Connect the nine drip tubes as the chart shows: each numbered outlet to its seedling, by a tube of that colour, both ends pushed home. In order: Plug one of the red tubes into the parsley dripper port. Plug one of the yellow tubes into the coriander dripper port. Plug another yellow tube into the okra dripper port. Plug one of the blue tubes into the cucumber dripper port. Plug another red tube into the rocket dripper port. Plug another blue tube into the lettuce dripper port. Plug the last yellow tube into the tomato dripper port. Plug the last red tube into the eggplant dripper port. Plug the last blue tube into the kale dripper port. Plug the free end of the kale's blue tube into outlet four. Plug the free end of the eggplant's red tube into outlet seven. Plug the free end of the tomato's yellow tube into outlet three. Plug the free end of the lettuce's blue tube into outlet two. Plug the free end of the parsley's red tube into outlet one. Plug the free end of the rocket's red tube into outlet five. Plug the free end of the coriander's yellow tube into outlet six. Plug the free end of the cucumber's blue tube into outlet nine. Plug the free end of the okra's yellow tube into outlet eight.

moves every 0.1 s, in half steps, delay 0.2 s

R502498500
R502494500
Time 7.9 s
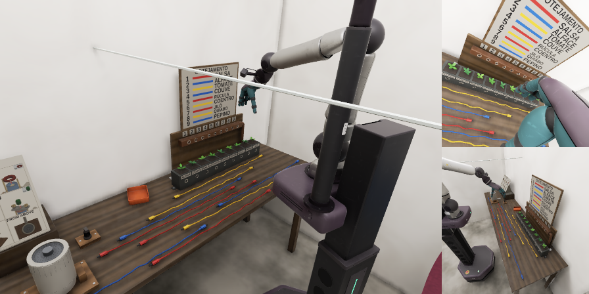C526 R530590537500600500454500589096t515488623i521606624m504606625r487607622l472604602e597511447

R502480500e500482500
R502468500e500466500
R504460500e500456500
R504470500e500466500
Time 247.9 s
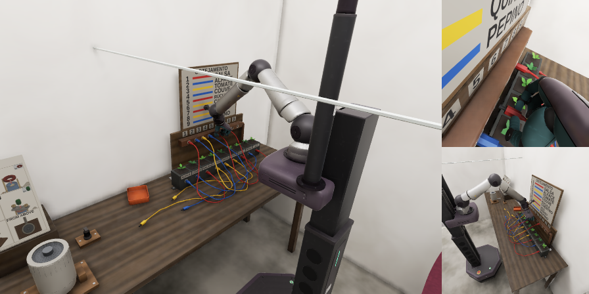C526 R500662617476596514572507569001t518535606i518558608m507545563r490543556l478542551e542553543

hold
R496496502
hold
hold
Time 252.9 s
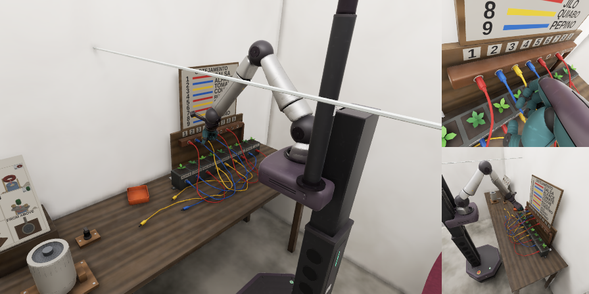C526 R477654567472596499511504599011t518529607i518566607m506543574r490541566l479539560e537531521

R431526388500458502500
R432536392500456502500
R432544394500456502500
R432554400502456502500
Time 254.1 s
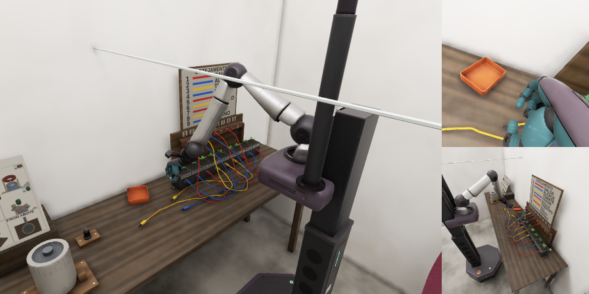C526 R440682515479596481439502579011t518529607i518566607m506543574r490541566l479539560e512556517

R436572412500460502500
R440568417500462502500
R445562425500466502500
R456550442500472504500
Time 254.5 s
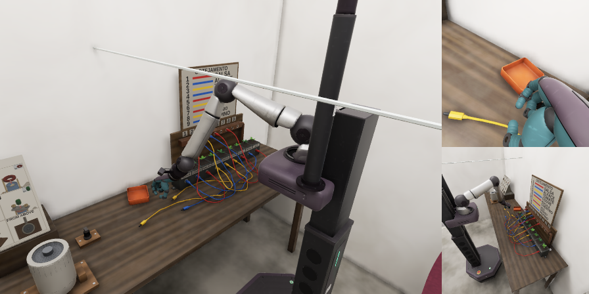C526 R428695499483596477422501562011t518529607i518566607m506543574r490541566l479539560e504571513

R468536459500480504500
R482520476500488502500
R491508485
R497504490500496500500
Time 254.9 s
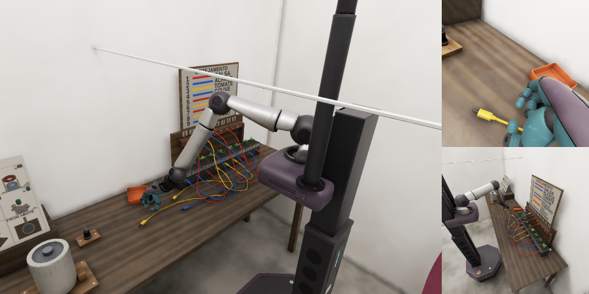C526 R422702491485596475414500551011t518529607i518566607m506543574r490541566l479539560e500580510

R498502496
hold
hold
hold
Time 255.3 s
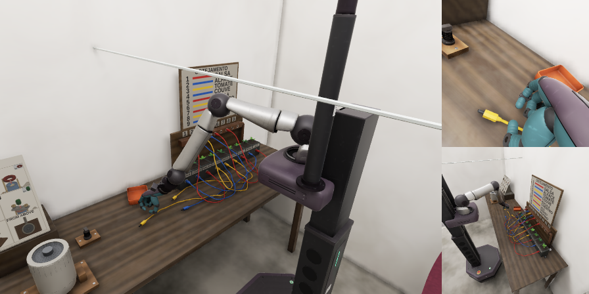C526 R421703489486596475413500549011t518529607i518566607m506543574r490541566l479539560e500581509

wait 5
R499506492500498500500
R494516480500496500500
R491528469500494500500
R489534463500494502500
R491536469
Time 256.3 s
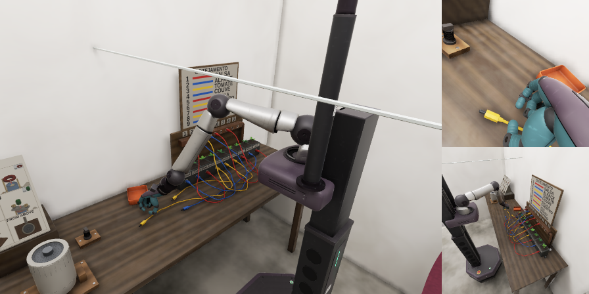C526 R420705488486596474412500548011t518529607i518566607m506543574r490541566l479539560e499584507

R494532478
R497528488498498500500
R499524494
hold
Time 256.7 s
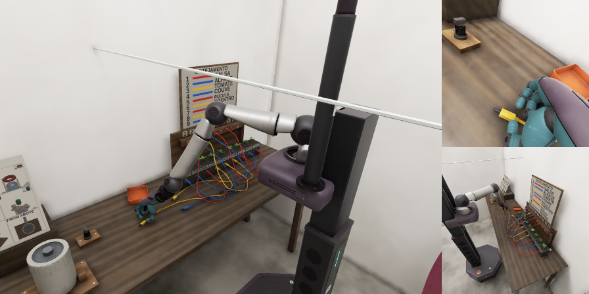C526 R418711483486596474411500546011t518529607i518566607m506543574r490541566l479539560e497590504

hold
hold
Rt500505500i501495501
hold
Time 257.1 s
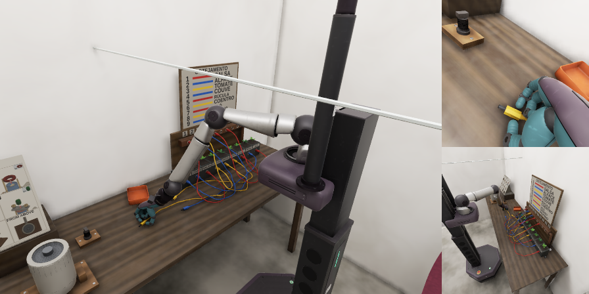C526 R418714482487595473411500545011t518529607i518566607m506543574r490541566l479539560e497592504

Ri500495500
Ri500494500
Rt500497499i500498499
Rt501506496i502491495m500500499r500500499l500501498
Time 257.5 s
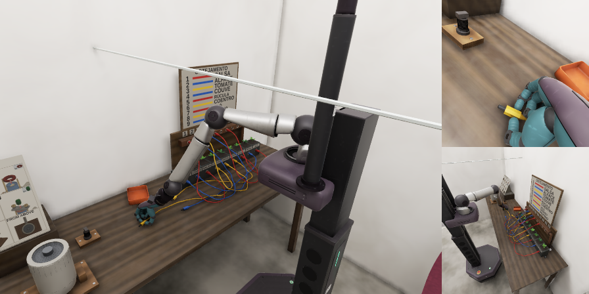C526 R418714482487595473411500545004t518533607i518561609m506543574r490541566l479539560e497592504

Rt502515490i504485489m500500497r500500497l500500497
Rt502522487i504481486l501500497
Ri504482488m500500497r500500497l501500497
Rt502520489i504480488m500500497r500500497
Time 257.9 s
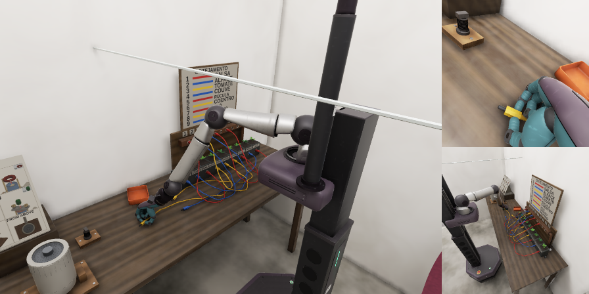C526 R418714482487595473411500545001t518535605i519558606m506543571r490540563l479539557e497592504

Rm500500497l500500498
Rm500500497r500500497l500500498
Rt502520487m501500497l500500498
hold
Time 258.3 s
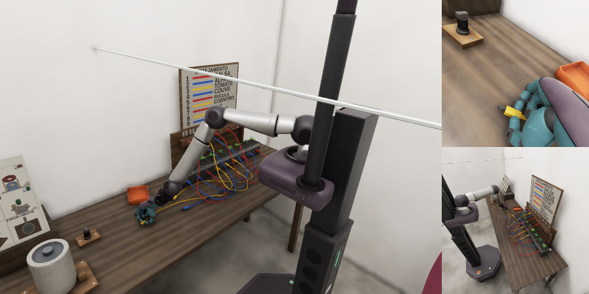C526 R418714482487595473411500545001t518535606i519558607m506543568r490540560l479539555e497592504

Rt503520487i504480486m500500497r500501497l500501498
hold
hold
R506482501500502500500m500501499r499501499l500501499
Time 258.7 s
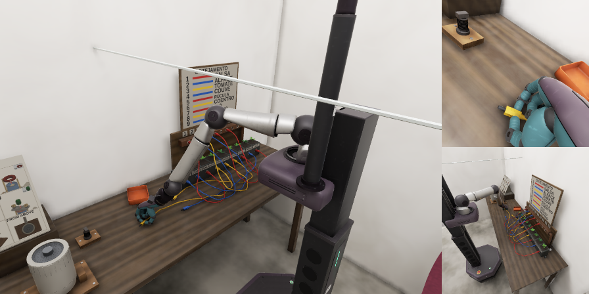C526 R418714482487595473411500545000t518535605i519558607m506543564r490541557l479540552e497592504

R510462501500504500500e503466506
R526440504500514500500
R549430506498526500500m500501499r500502499l500501499
R579432509498540500500
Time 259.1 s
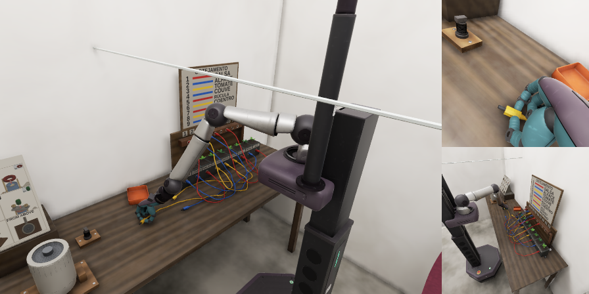C526 R419709482486595474412500548001t518535605i519558607m506544563r490542557l478541551e498587506

R608440512496548500500
R626454514496552500500
R636464517496552500500
R638470517496552500500
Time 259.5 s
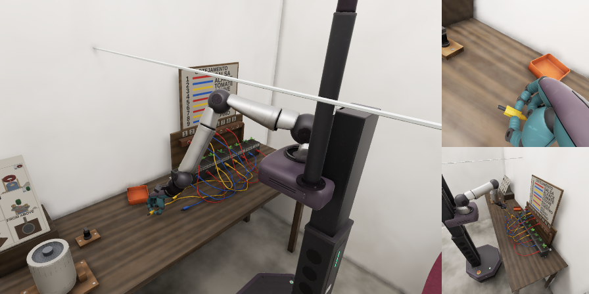C526 R435698484479595476428501569002t518535605i519558607m506545563r490543556l478542551e501574510

R640472519496554500500
R638470519496554500500
R639472523498554500500
R637470527498554502500
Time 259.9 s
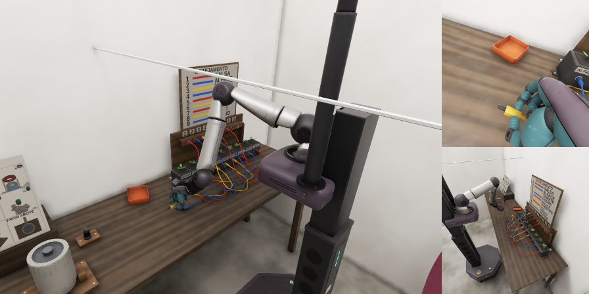C526 R458693487471594482453503588002t518535605i519558607m506545563r490543556l478542551e505569515

R636470534498556502500e523498534
R631470544496556502500e528494538
R626468555496558502500e534494543
R620466563498558502500
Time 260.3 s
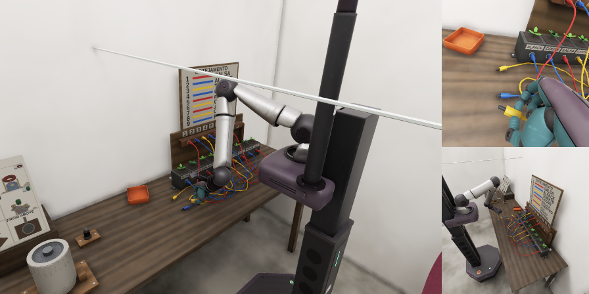C526 R480688493465593491483504599002t518535605i519558607m506545563r490543556l478542551e509567520

R617466569498558502500
R611466574498556504500
R610466578498554504500
R608466580500554504500e570470558
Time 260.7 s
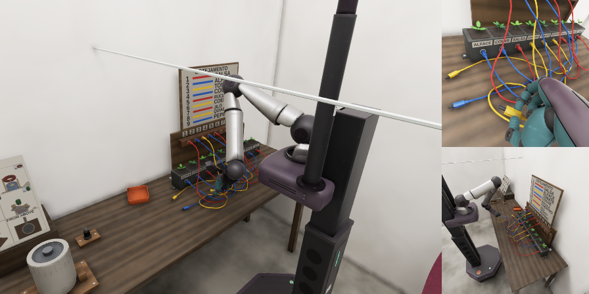C526 R500682505462593502517505598002t518535605i519558607m506545563r490543556l478542551e516564528

R606466581500552502500e580464557
R604466585500550502500
R598464587500548502500
R591464596500544502500
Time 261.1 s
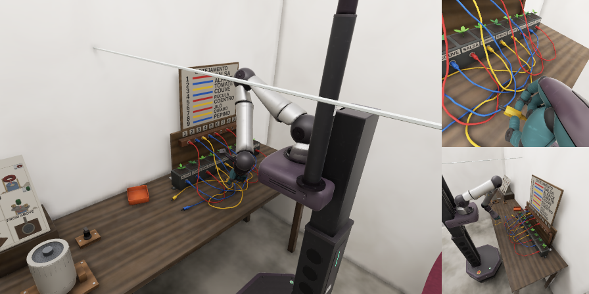C526 R518676519463592513546506588002t518535605i519558607m506545563r490543556l478542551e530558537

R578462603500540502500
R557464613500532502500
R538464623500526502500e606428496
R512466627500516502500e589438488
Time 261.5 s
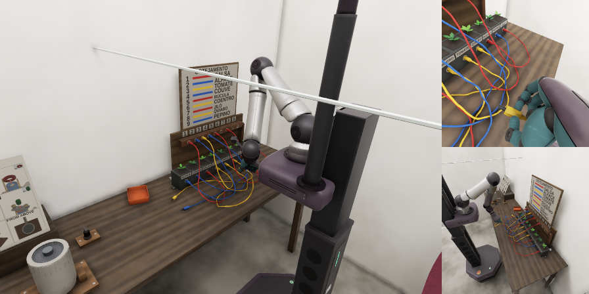C526 R532670537466591522566507575002t518535605i519558607m506545563r490543556l478542551e548545541

R494468631500510500500e569450484
R478468633
R470470631
R468470630
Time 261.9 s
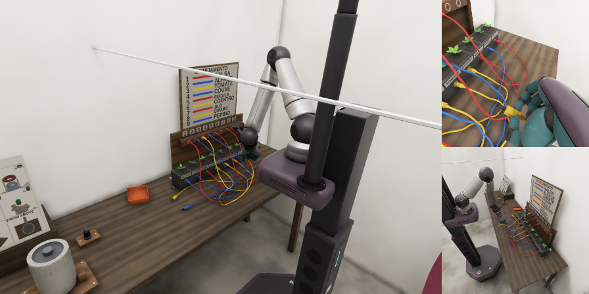C526 R532665560467591524572508569002t518535605i519558607m506545563r490543556l478542551e561536539

R466472628
R466472630
R464472630e509516515
R464472630e508522521
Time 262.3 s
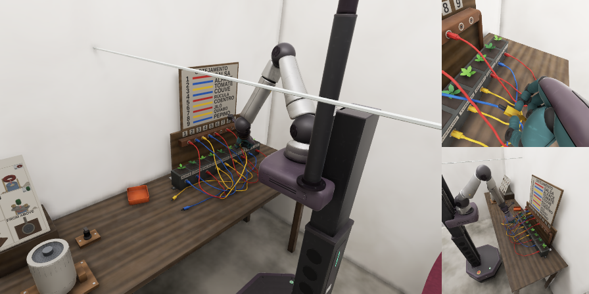C526 R526660582467591524572508569002t518535605i519558607m506545563r490543556l478542551e564534538

R464472628e504530526
R464478628e499538530
R463488622e493550535
R461510604e484562540
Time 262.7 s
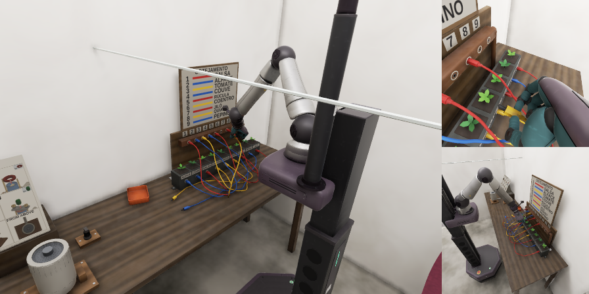C526 R520656605467591524572508569002t518535605i519558607m506545563r490543556l478542551e565539542

R463532580
R470540549
R480536528
R489522511
